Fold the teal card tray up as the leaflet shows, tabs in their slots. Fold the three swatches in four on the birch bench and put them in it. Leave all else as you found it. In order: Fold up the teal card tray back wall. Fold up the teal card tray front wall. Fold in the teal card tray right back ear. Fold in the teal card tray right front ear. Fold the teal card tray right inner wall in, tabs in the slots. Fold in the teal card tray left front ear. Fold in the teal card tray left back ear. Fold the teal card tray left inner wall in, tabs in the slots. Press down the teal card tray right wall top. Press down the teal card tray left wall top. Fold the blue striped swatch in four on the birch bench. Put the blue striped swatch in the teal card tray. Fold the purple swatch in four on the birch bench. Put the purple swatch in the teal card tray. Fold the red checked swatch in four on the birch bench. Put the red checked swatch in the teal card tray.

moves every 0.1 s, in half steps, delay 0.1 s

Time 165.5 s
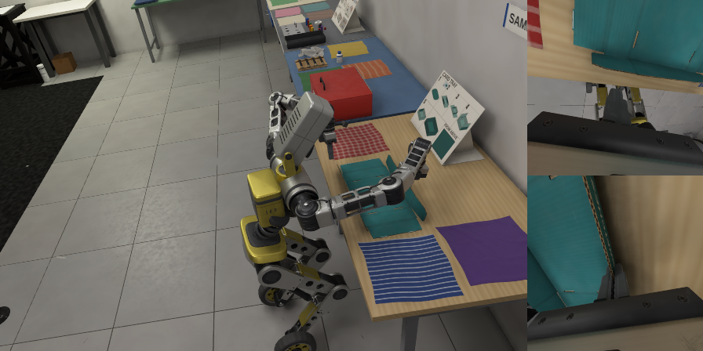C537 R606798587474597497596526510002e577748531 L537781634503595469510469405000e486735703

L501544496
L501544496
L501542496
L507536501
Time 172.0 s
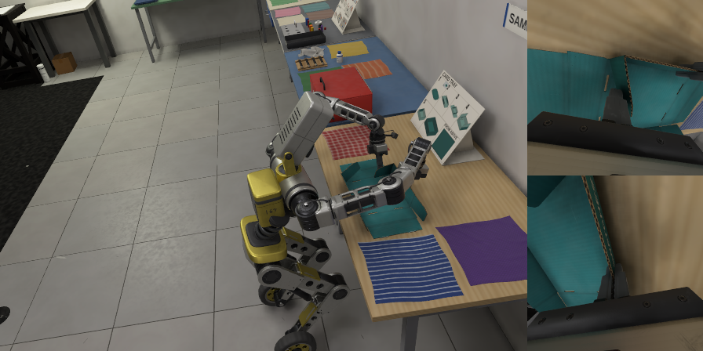C537 R606798587474597497596526511002e577748532 L590794619503595469510469405000e531729677

L515500478
hold
L494500511
L482500532
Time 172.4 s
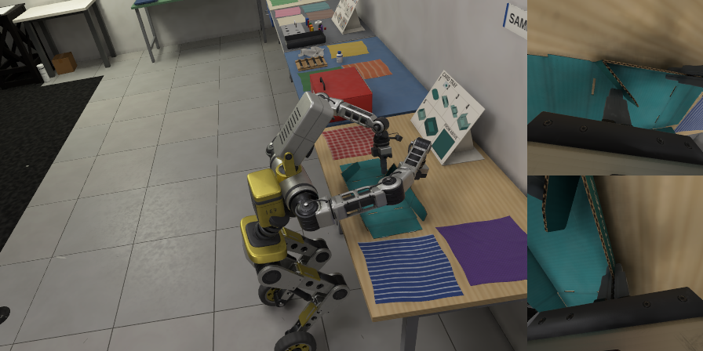C537 R606798587474597497596526510002e577748532 L592794616503595469509469405000e532730676

L482498552
L487498561
L502498565
L514498562
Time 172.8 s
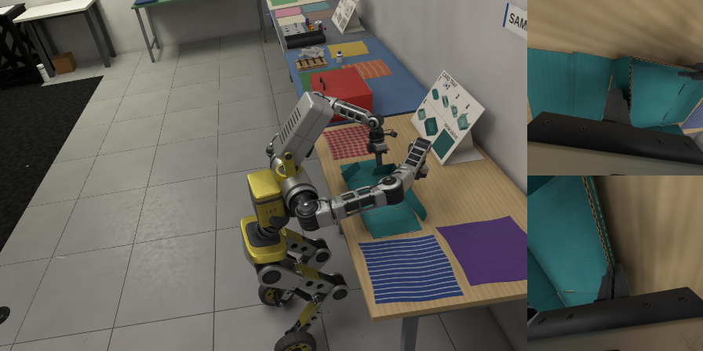C537 R606798587474597497596526510002e577748531 L588794627503595469510469405000e526731683

L507500549497500500500
L494500539496500499500
L484500543493500499500
L477502551490500500500
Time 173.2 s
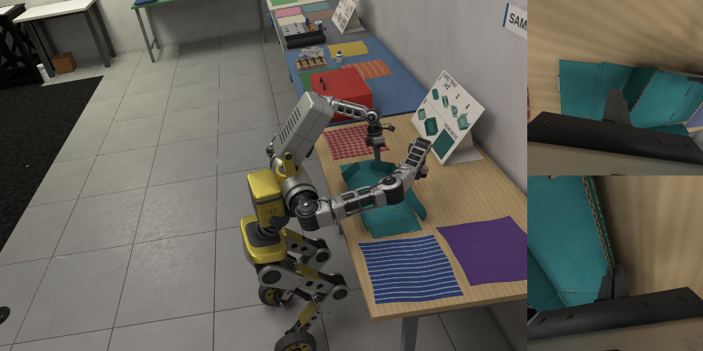C537 R606798587474597497596526510002e577748532 L589793638504594467509466406000e521734689

L473504553486500499500e453518539
L472504552481500498500
L467504551480500499500
L464508548480500499500
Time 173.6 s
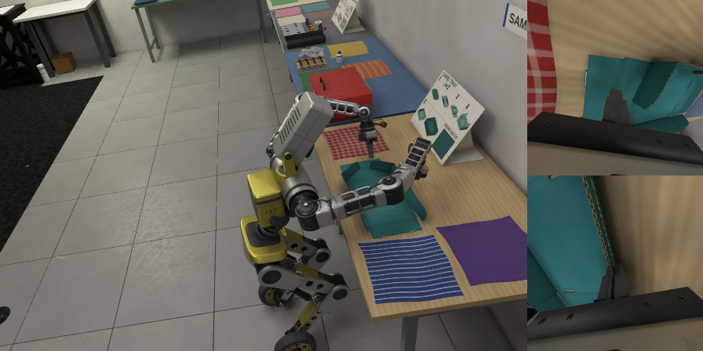C537 R606798587474597497596526510002e577748531 L583794650505589455509455411000e510739697

L461508546478500498500
L461510543478500498500
L467508535483500499500
L476506524488500498500
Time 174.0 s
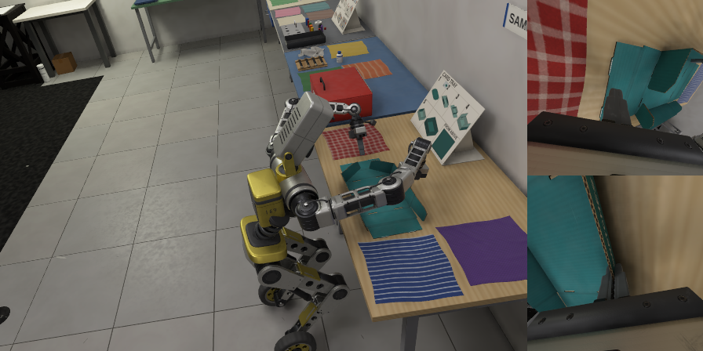C537 R606798587474597497596526510002e577748531 L574796659506581442508442419000e499746703

L487504513494500501500
hold
hold
R501498498502500504500 L500510500500500500500
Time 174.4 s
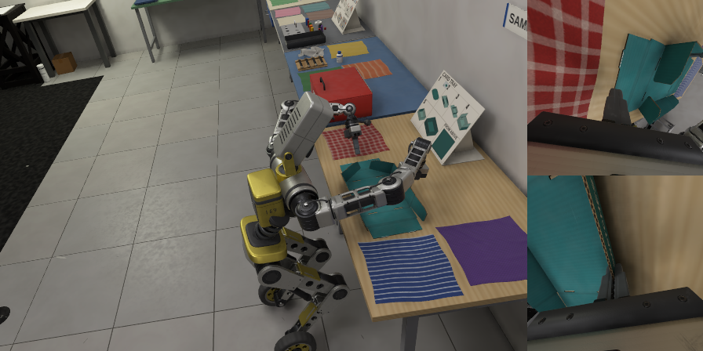C537 R606798587474597497596526510002e577748531 L572796662506579439508438422000e497748704

R501492498505500507500 L500520500
R502488501507500508500 L500524497
R503486500507500508500 L501522496
R501490498505500507500 L501516493
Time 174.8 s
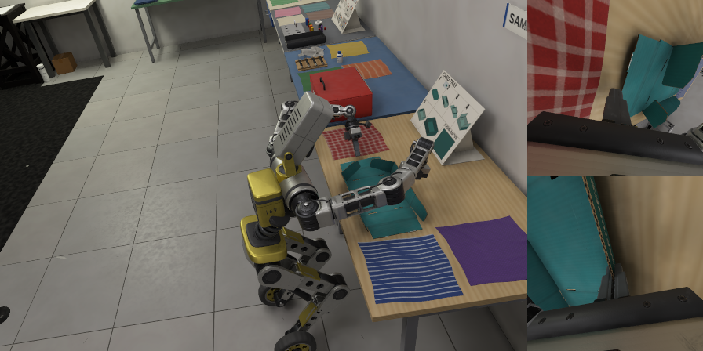C537 R607797587470595500595530511002e577748532 L572800661506579439508438422000e497749704

R501494498503500505500 L500508487
L502502481
L503500477
L502500476e508490496
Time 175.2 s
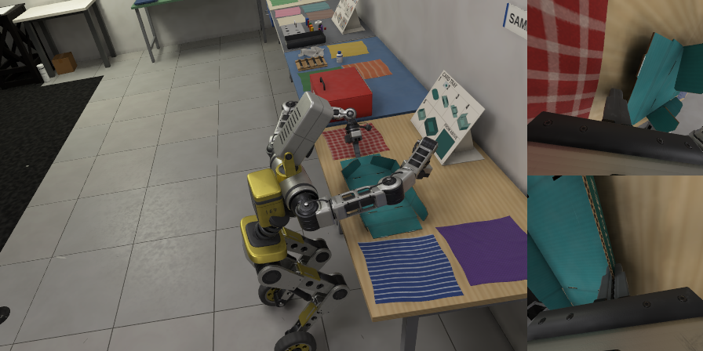C537 R607795587467594502594533512002e577748532 L572802658506579439508438422000e498749704

R499502502500500497500 L502498476
R499506502498500493500 L502490481
R498510503496502492500 L501482486
R495516506496502492500 L502472484
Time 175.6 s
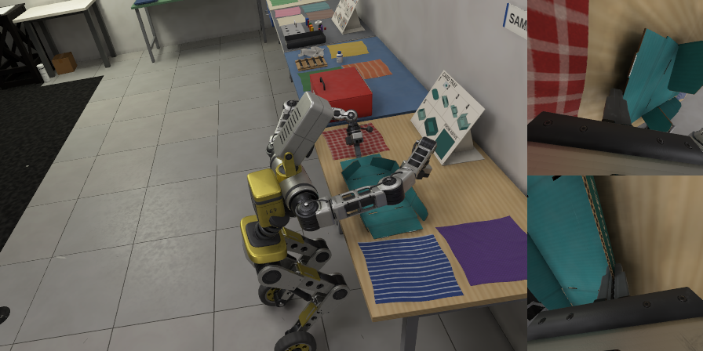C537 R607796586470595500595530511002e577748532 L572801654506579439508439421000e499747703

R497518508498502493500 L504466482
R498510506500500497500 L503476487
hold
hold
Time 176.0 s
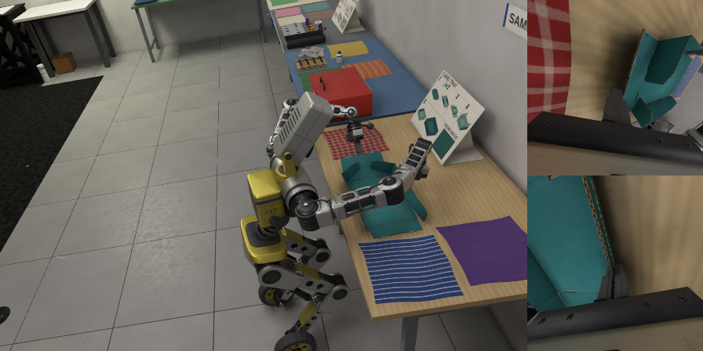C537 R607798587474597497596526510002e577748531 L573796652506579439508439421000e500746703

L501482486
L504462473
L506456461
L505458455
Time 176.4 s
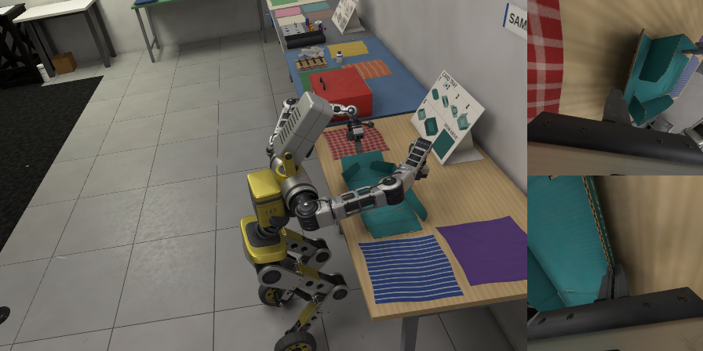C537 R607798587474596497596526510002e577748531 L573790648507579439508439421000e501743702

L505462453
R499506504 L504466450
L505472445
L505478445e524476483
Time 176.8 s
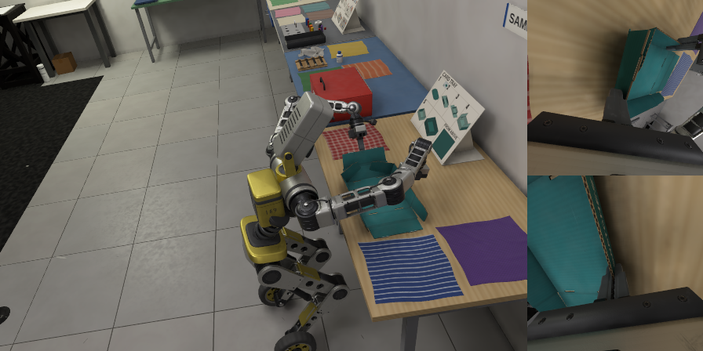C537 R607798587474596497596526511002e577748532 L574783638507579439508439421000e505739700

L505484448
L504490450
L505496453
L504500460
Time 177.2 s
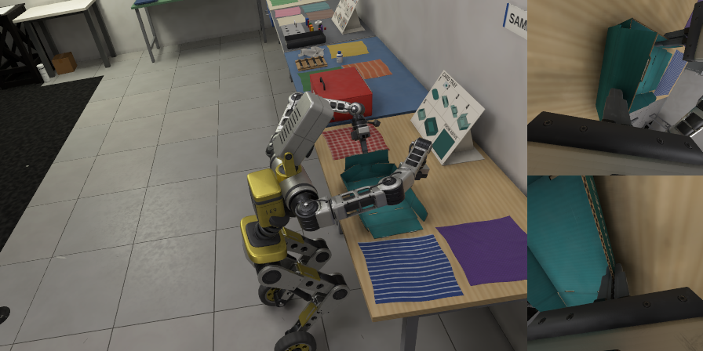C537 R607798587474596497596526511002e577748532 L575779627507579439508439421000e510735696

R499506504501502498500 L503502477
hold
hold
hold
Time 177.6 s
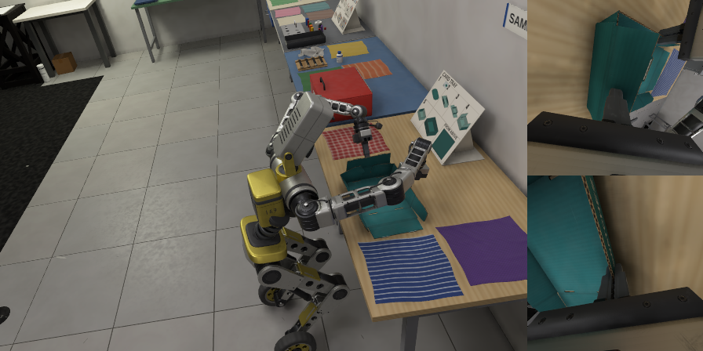C537 R607798587474597497596526511002e577748531 L576779623506579439508438422000e511735695

R499506502501500496500 L497504498500498500513
R497506500501500493500 L494506495500494500527
R498506499502500488500 L495508493
R498506499503502487500 L499512494500498500512
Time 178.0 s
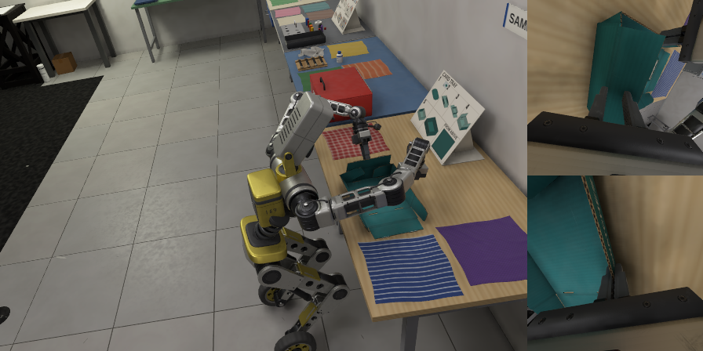C537 R606798587479598497597521512002e577747529 L575780622509579439510438422027e510735696

R498506499503502487500 L501518493
R498506499503502487500 L503520490500502500509
R498506499504502485500 L502522488502502501500
R499506502504502485500 L503520487504500501506
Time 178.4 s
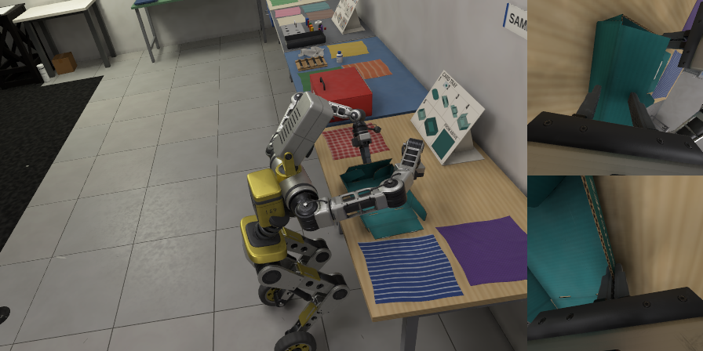C537 R605798587489599499599511512002e577745524 L575783620508578438510438422048e512736696

R500506500503502490500 L502524488509500502500
R500506500502502491500 L503524490512500502500
L502524491516500502500
L502524494520500503500e521470473
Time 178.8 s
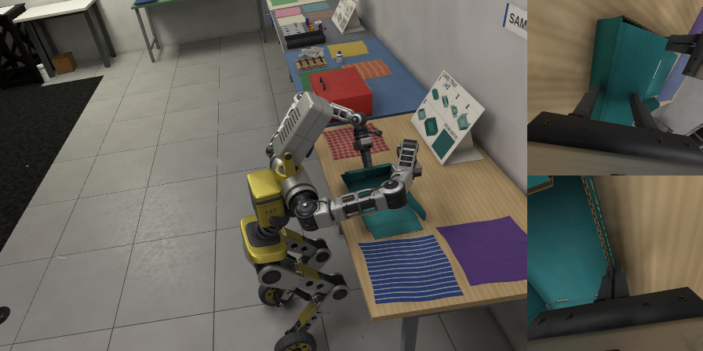C537 R605798587495600500599505512002e577744522 L575787618508583444511444418054e515734693

L501524498525500504500e522466469
L502522501527500504494
L500522503527500504500
L500522503527500504489
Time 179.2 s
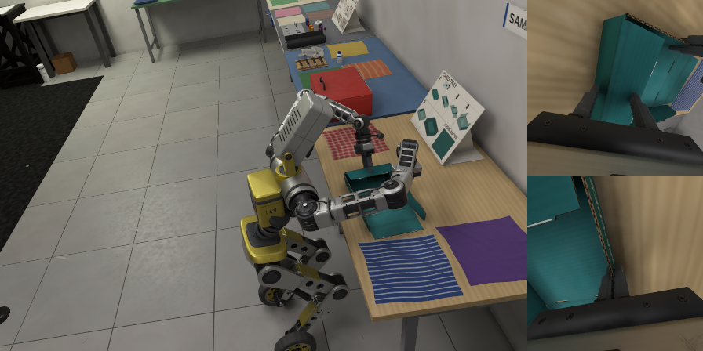C537 R605798587495600500599505512002e577744522 L575791618506591460512460409049e519727687

L501522506525500504500
L501520506520500503495
L501516506519500502500
L499516507519500502500
